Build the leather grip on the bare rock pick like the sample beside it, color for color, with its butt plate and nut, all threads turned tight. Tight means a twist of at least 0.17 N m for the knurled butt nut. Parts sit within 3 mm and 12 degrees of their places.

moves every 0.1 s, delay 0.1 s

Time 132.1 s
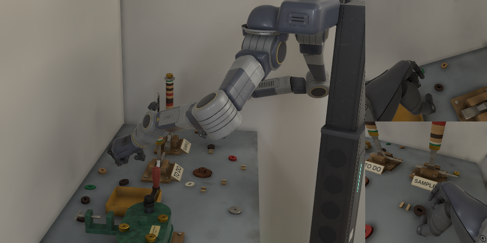C520 R532688712494587450401500511025t516519607i516574607m506544574r490541566l479539559e634630717 L458667617506587549599500487025t516481607i516425607m507456574r490460566l478461560e521596526

hold
R501502499
R500505497500501500500
R500509494500502500500
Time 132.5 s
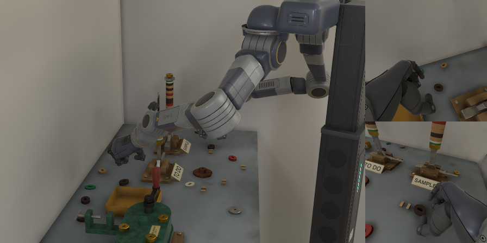C520 R532689712494587450401500511025t516519607i516574607m506544574r490541566l479539559e634630717 L458667617507587549599500487025t516481607i516425607m507456574r490460566l478461560e521596526

R500512493500502500500
R500512493
R500510494
R500507495
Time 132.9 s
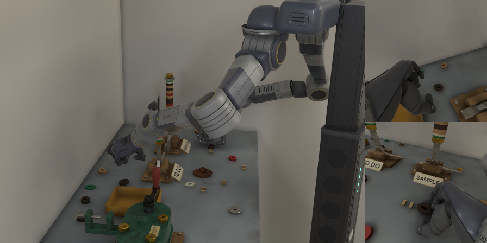C520 R531694709493587450401500513025t516519607i516574607m506544574r490541566l479539559e633632713 L458667617507587549599500487025t516481607i516425607m507456574r490460566l478461560e521596526

R501504497
hold
R501500500
Rt500504499i500496500
Ri500495500
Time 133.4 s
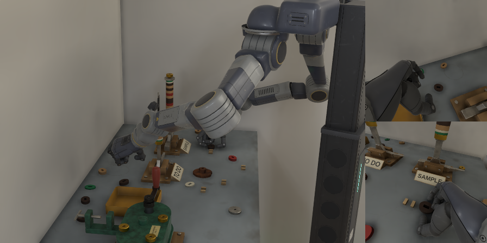C520 R531696708493587450401500513025t516519607i516574607m506544574r490541566l479539559e633633713 L458667617507587549599500487025t516481607i516425607m507456574r490460566l478461560e521596526

Ri501495500
Ri501495500
Rt501503500i501495500
Rt501503501i501495501
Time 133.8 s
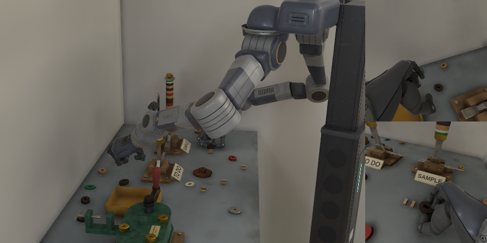C520 R531696708493587450401500513018t516523606i517568607m506544574r490541566l479539559e633633713 L458667617507587549599500487025t516481607i516425607m507456574r490460566l478461560e521596526

Rt500503500i500495500
Rt500499500i500499500
Rt500502499i500498498m500500499r500500499l500500499
Rt501505498i501496497m500500497r500500497l501500497
